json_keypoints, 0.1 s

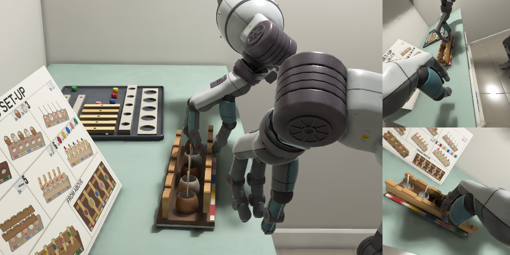R 601 -29 81, 3 3 -100, 95 -32 2, 6, tips 21 44 152, 33 70 154, 9 70 154. L 638 349 142, 0 0 -100, -15 99 0, 20, tips 21 -38 153, 30 -78 155, 6 -78 154. Base. Camera 923 974 559, -25 -89 -38, -96 26 2
{"right": {"points": [597.2, -33.2, 200.4, 588.2, -25.3, 80.3, 613.1, -33.6, 80.7], "thumb": [21.4, 43.8, 152.3], "index": [33.4, 70.3, 154.0], "middle": [9.0, 70.5, 154.0]}, "left": {"points": [638.4, 349.4, 261.6, 634.8, 368.5, 141.5, 640.9, 329.2, 141.6], "thumb": [21.2, -37.9, 153.0], "index": [29.8, -77.7, 154.6], "middle": [5.9, -78.4, 154.1]}, "base": [0.0, 0.0, 0.000]}

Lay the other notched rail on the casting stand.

{"right": {"points": [599.1, -33.9, 191.3, 592.2, -26.7, 71.3, 611.2, -33.0, 71.5], "thumb": [23.5, 63.5, 145.1], "index": [31.3, 59.1, 149.7], "middle": [8.0, 60.2, 149.2]}, "left": {"points": [638.4, 349.6, 261.4, 634.8, 368.8, 141.3, 641.0, 329.1, 141.4], "thumb": [21.0, -37.9, 153.0], "index": [29.8, -77.9, 154.7], "middle": [6.0, -78.5, 154.1]}}
